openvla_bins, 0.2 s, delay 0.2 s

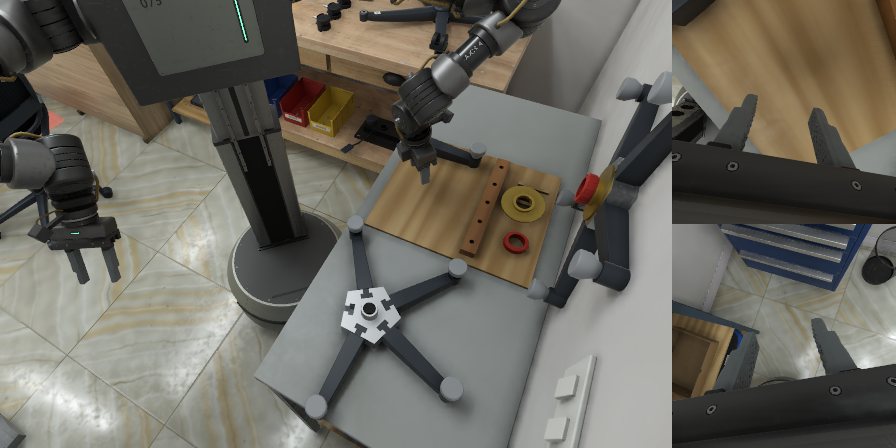R -485 107 820, 7 92 37, -100 6 4, 56. L 213 -136 1017, 24 49 84, 30 79 -54, 54. Camera 884, -7 -55 -83

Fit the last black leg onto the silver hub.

128 128 128 128 128 128 129 141 111 138 130 148 151 126
